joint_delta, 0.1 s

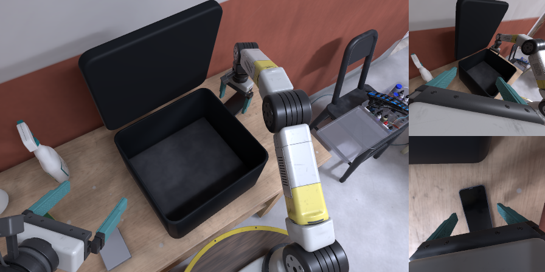R joints 13 53 -14 59 7 69 50, 711 -371 916, -3 8 -100, 96 28 -1, 110. L joints 34 -19 -5 110 48 82 85, 428 229 1330, 56 -61 -56, -74 -67 -2, 110. Camera 168 159 1877, 42 -30 -86, -53 -84 4

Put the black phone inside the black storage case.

R502508502517503472497460
